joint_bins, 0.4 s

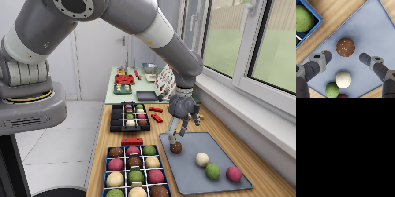R joints 69 58 66 108 -82 71 -24, 551 -185 78, 1 1 -100, 87 49 1, 54, tips 0 -39 176, 30 123 159, 0 37 178, -30 125 157. Torso joints 683. Base. Camera 182 -659 462, 40 84 -37, 91 -42 5

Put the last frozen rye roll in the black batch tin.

125 132 122 128 124 122 133 91 128 128 128 128 128 128 128 128 128 128 128 128 128 128 128 128
